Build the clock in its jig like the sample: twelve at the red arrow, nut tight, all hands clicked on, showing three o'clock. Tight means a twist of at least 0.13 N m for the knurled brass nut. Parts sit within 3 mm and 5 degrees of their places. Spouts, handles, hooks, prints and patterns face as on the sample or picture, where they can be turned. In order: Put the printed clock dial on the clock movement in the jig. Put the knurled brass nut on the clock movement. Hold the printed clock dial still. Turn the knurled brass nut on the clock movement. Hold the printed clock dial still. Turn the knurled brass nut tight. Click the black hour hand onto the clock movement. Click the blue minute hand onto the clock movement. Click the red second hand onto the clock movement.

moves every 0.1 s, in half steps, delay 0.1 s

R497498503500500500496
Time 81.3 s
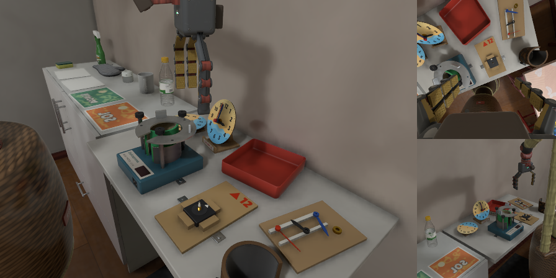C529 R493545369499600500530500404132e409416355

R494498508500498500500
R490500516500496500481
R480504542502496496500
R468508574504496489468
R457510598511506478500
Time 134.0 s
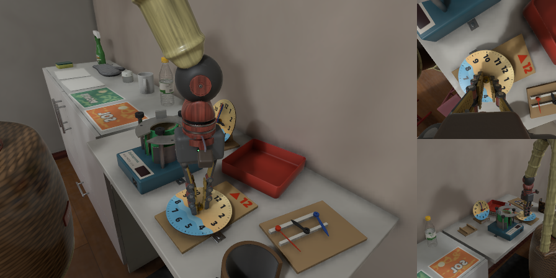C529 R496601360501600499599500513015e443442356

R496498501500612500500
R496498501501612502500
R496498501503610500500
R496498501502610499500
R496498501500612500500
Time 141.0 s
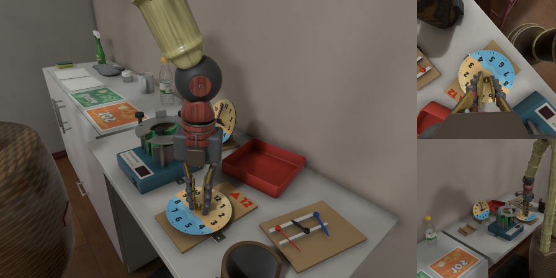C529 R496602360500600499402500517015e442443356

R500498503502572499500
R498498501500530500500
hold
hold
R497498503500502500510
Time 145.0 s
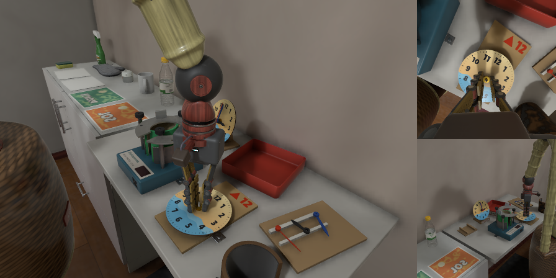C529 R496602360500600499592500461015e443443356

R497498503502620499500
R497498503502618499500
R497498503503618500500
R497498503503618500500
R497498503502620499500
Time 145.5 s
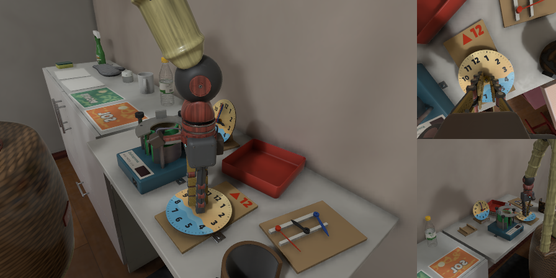C529 R496602360500600499513499401015e442442356

R497498503502620499500
R498498501502618499500
R498498501502618499500
R498498501500620500500
R498498501502620499500
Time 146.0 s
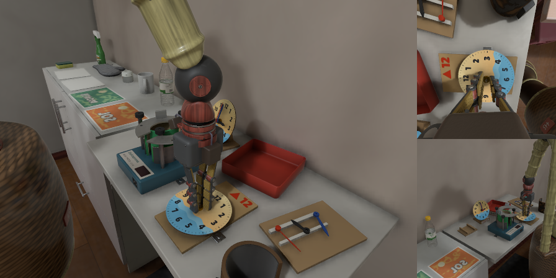C529 R496602360500600499421500439015e442443356

R498498501502618499500
R497498503502618499500
R497498503500618500500
R498498501500618500510
R498498501500618500508
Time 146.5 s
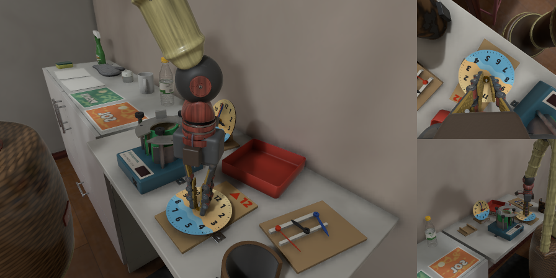C529 R496602360500600500407500538015e442443356

R498498501502604499500
R497496503499528498500
R496494501499442498500
R498494501500390500500
R498496501500380500500
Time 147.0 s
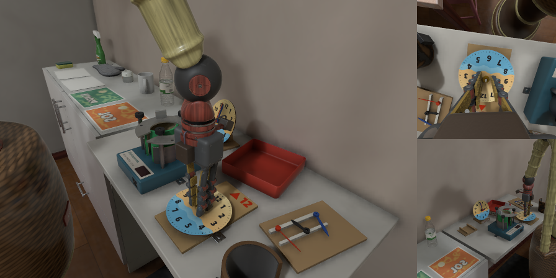C529 R496601360500600500419501558023e442442356

R498498501498380501500
R498498501497382500500
R498498501500382500500
R497498503500380500500
R497498500498380501500
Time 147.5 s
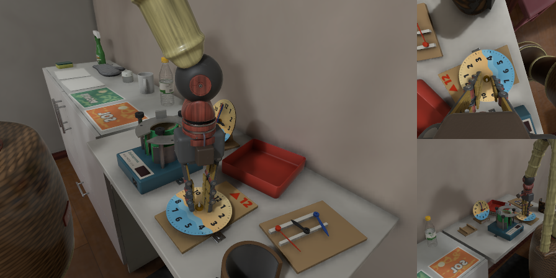C529 R496601360500600500409500459023e442442356

R497498500497380500500
R498498501500382500500
R497498503500382500500
R498498501500380500500
R498498501499380498500
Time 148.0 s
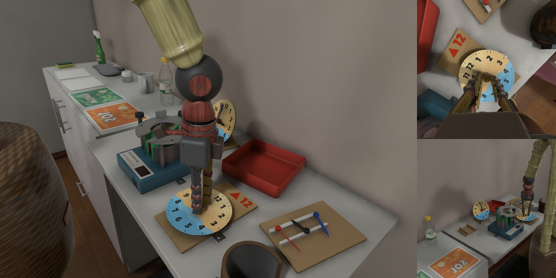C529 R496601360500600500490500400023e442442356

R498498501497382500500
R496498501497382500500
R497498503498380501500
R498498501500380500500
R498498501500380500500
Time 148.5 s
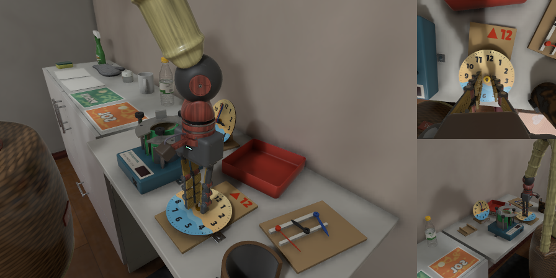C529 R496601360500600499582500442023e442442356

R497500500500382500500
R497498500497382500500
R498498501497382500500
R497498503500380500500
R497498503500380500488
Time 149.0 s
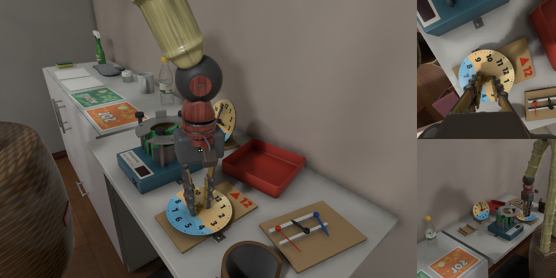C529 R496602360500600499591500541023e443442356

R497498500500380500500
R498498501499388498500
R498498501499428498500
R497498503500470500500
hold
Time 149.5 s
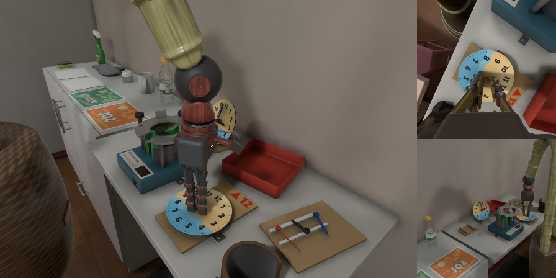C529 R496602360501600500529500596016e443442356

hold
R497496500500502500494
hold
hold
R497498503
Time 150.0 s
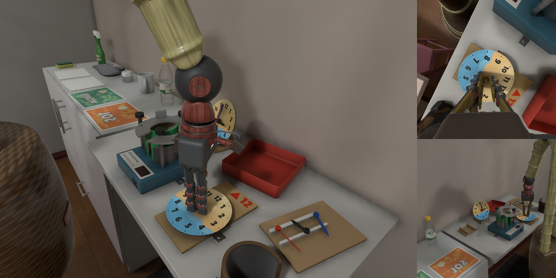C529 R496602360500600500529500596015e443442356

hold
hold
hold
R498498501500542500500
R498498501500586500500
R498496501500610500500
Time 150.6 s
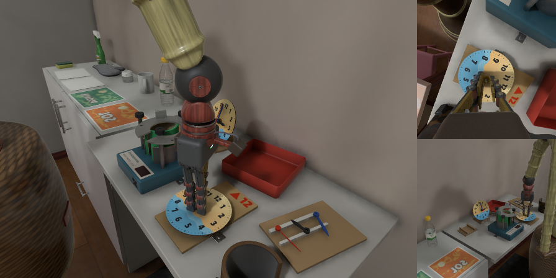C529 R496602360500600500546500589015e443442356

R497496500500610500500
R497498500500610500500
R496498501500612500500
R496498501500612500500
R496498501500610500500
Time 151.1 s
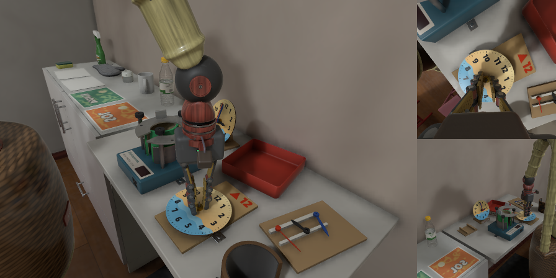C529 R496602360500600500599500511015e443442356

R497498503500610500500
R497498503500612500500
R497498503502612499500
R497498503503612500500
R497498503503610500500
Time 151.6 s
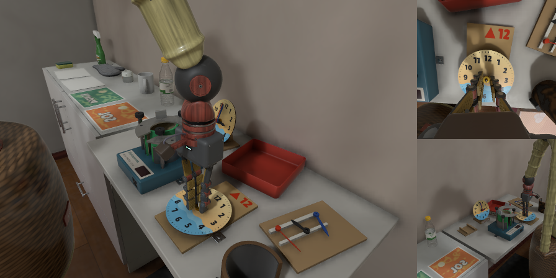C529 R496602360501600499565499424015e442442356

R497498503503610500500
R497498503500612500500
R497498503500612500500
R497498503502610499500
R497498503502610499500
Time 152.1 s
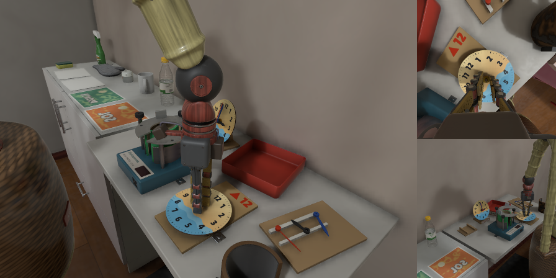C529 R496602360500600499474499403015e443443356

R497498503502612499500
R498498504502612499500
R497498503502612499500
R498498501502610499500
R498498501502610499500
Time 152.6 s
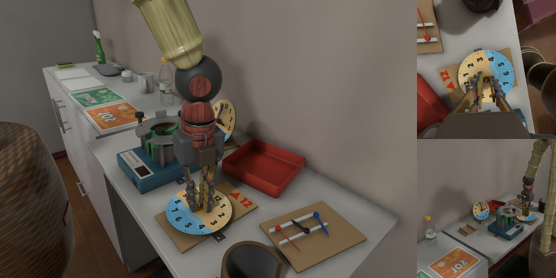C529 R496602360500600499405500468015e442443356

R498498501500610500500
R500498503500612500500
R498498501502612499510
R498498501502612499508
R498498501500602500500
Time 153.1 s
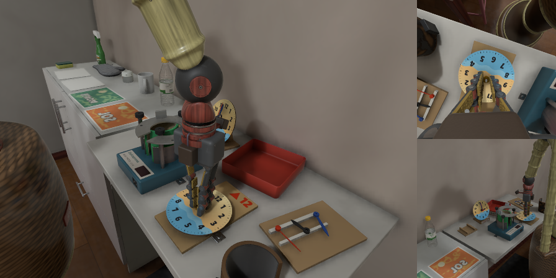C529 R496602360500600500420500560015e443443356

R498498501500464500500
hold
hold
hold
hold
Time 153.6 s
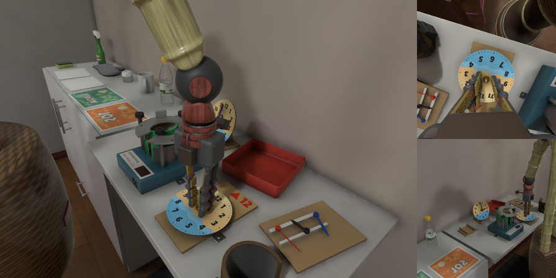C529 R496602360500600500416500555023e443443356

R497498500500502500488
hold
hold
R497498503499500498493
hold
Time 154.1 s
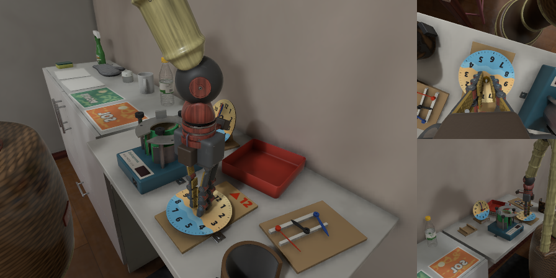C529 R496602360500600500417500555016e443443355

R497498503500500500493
R498498501500514500504
R498498501500542500500
R498496501500562500500
R498496501500564500500
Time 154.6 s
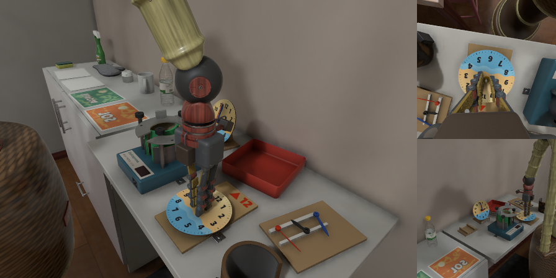C529 R496602360500600500428500569015e443443356

R498498501500550500500
R498498501500536500500
R497498500499522498500
hold
R496498501500504500500
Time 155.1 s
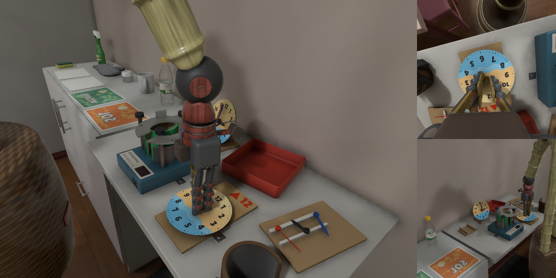C529 R496602360500600500454500589015e443443356

hold
hold
hold
R497498500500502500511
hold
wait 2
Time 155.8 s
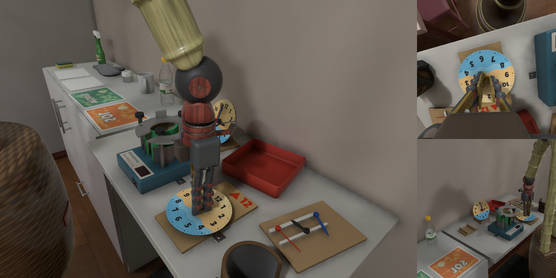C529 R496602360500600500455500589015e443443356

hold
hold
R500496503
R498494501
R498484501
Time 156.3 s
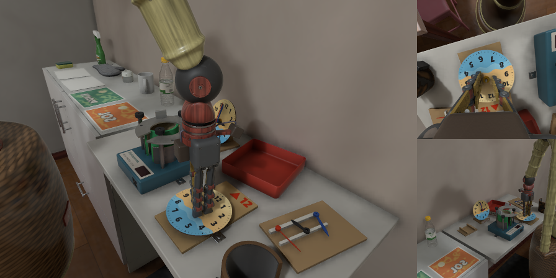C529 R496602360500600500456500590026e443443356

R497466503
R513452500499492498500
R546450493499478498500
R582462484500456500500
R607482479498430501500
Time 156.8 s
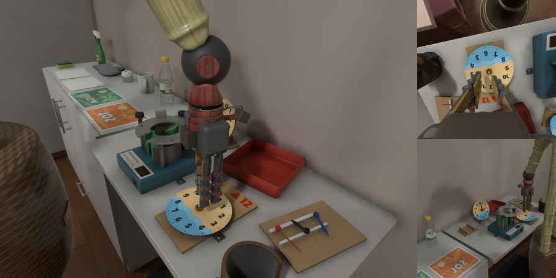C529 R502592359501600500447501585026e440439355

R614500478498412501500
R616506479500404500500
R614506478499402498500
R611506478499400498500
R608510480499406498500
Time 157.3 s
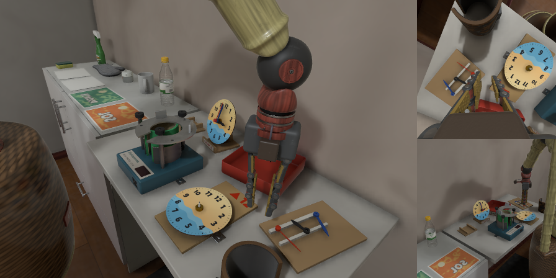C529 R531593353499600500403499522026e455449352

R603512480500422497500
R585516484500444497500
R556514490500470497500
R529510497500488497500
R510504500
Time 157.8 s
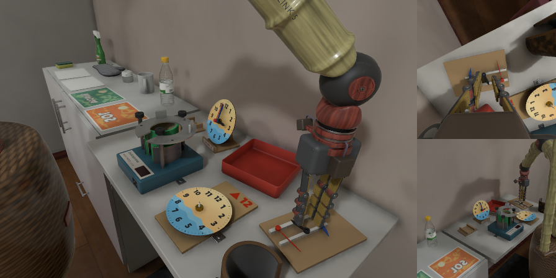C529 R553598348499600500404499471026e469464349

R501500502
R497500500499500498500
hold
hold
hold
R498504504
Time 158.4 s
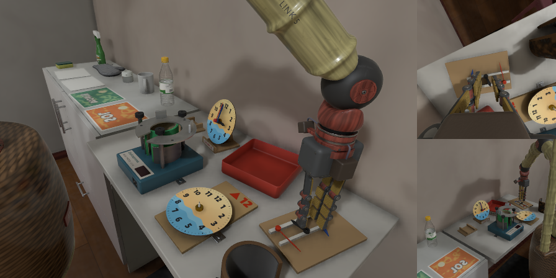C529 R554598348500600500404500470026e470465349

R498512507
R497522505
R498526504
R498524501
R498516501
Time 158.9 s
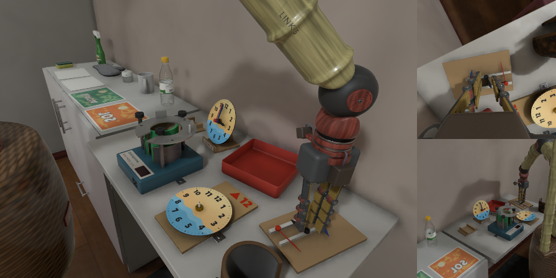C529 R554603349500600500404500471026e471468349

R498508501
R497502503
hold
R498498501500502500474
hold
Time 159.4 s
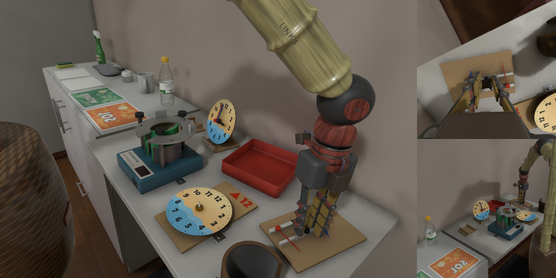C529 R554605349500600500404500470026e472470350

hold
hold
R496498501
R496498501
hold
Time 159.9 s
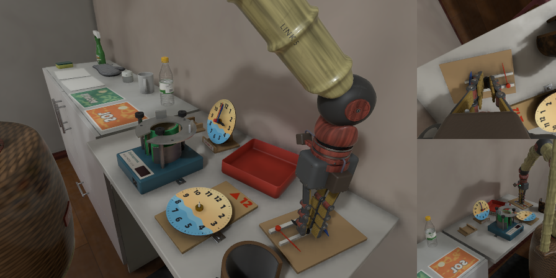C529 R554605349500600500404500471012e472470349

hold
hold
hold
hold
hold
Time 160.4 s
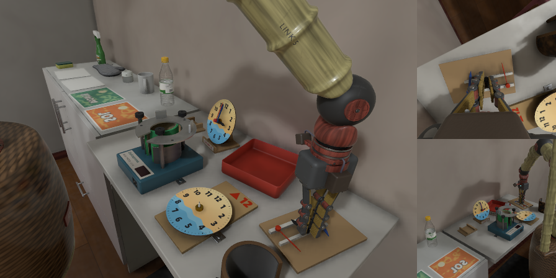C529 R554605349500600500404500471010e472470349

R498494501
R498490501
R494476502499498498500
R485462504500490500500
R462458508500466500500
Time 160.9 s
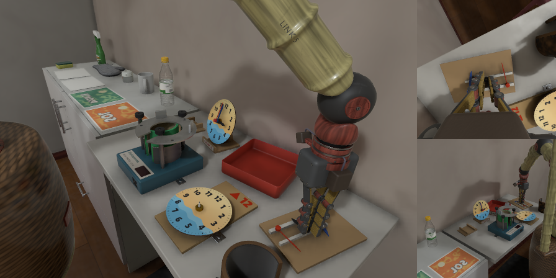C529 R554604349500600500404500471010e472469350

R439464511500438500500
R431474513500416500500
R438480513498404501500
R442486512498398501500
R446490511498398501500
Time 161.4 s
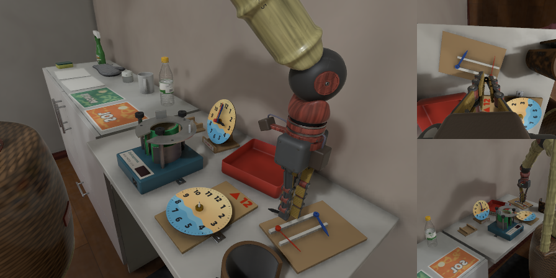C529 R541596351501600500434500425010e462457351

R444488510498398501500
R444486510498398501500
R442488512498398501500
R444488510498398501500
R444490510498398501500
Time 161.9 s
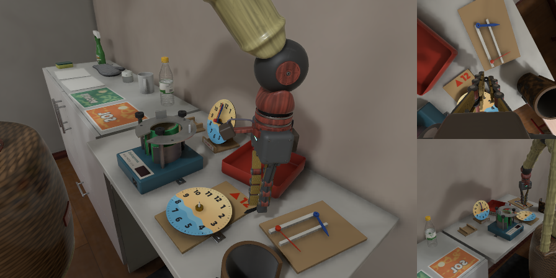C529 R528594354501600500518499402010e454449352

R444490510498398501500
R445492512498398501500
R443492513500398500500
R442492512500398500500
R441492510498400501500
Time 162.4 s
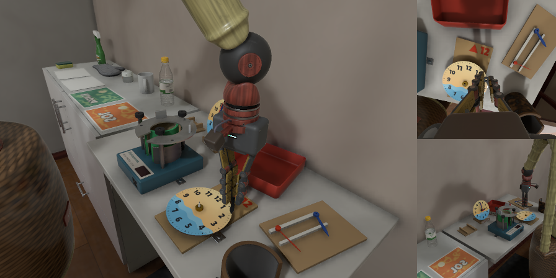C529 R514592357501600499588499453010e446442354

R438492513498408501500
R433496514498420501500
R444500510500446500500
R460504508501474502500
R480506504500492503500
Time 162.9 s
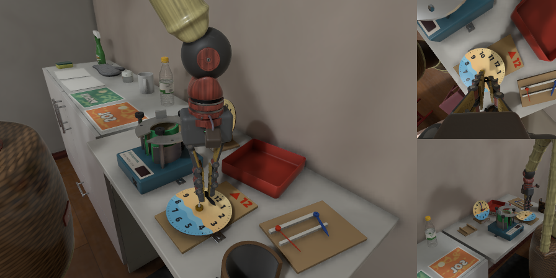C529 R499591360501600500597499524010e437437355

R494504502
R498502501
hold
hold
R497496503
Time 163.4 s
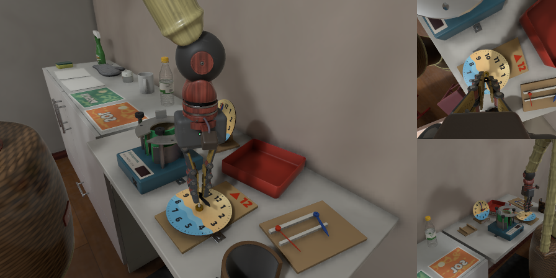C529 R496592360500600500596500527010e437437355

R497498503
R498506501502498499500
R498516501502496499500
R498522501
R497522503499498498500
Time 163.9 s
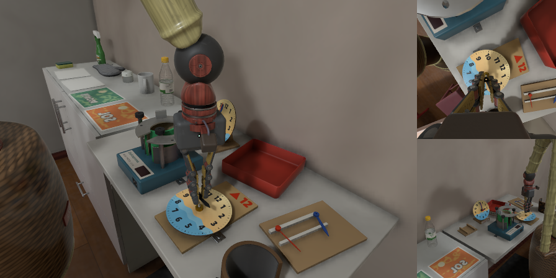C529 R496594360500600500596500529010e438438355

R498516501
R498512501
R498510501
R497510503
hold
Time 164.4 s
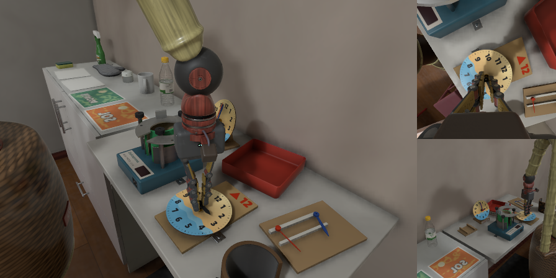C529 R496599360501600500596499529010e441441355

hold
hold
R497504500
R496512501
R496518501
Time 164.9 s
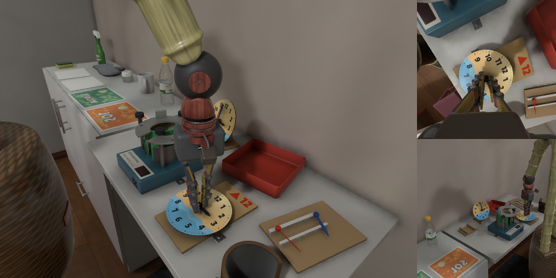C529 R496600360501600500596499530010e441441356

R496520501
R496522501
hold
hold
R496510501
R496502501500500503510
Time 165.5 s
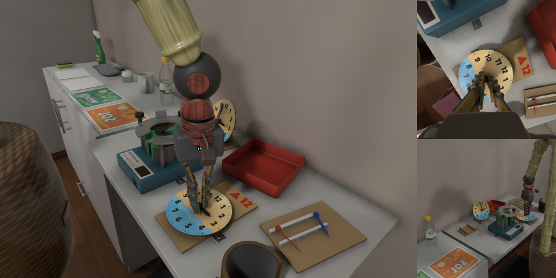C529 R496600360501600500596499530010e442442355

R496500501
hold
hold
hold
hold
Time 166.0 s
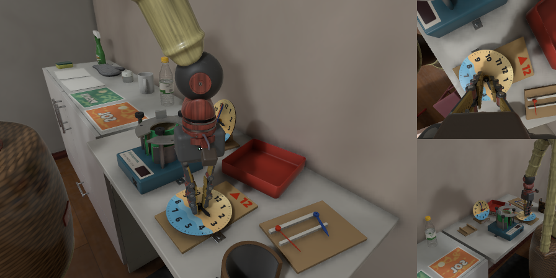C529 R496600360500600500595500530020e442442355

R498498501
R498496501
R498492501
R498478501
R501464502
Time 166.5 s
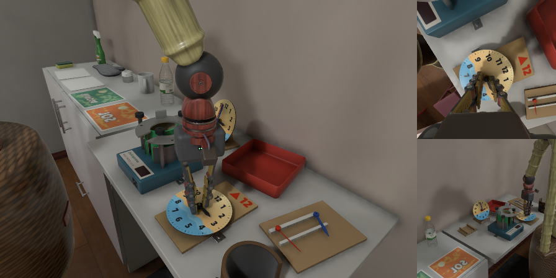C529 R496600360500600500596500530020e442442355

R525456502500502500500
R557460502500504500500
R592474504500510500500
R609494503500514500503
R618502504500516500500
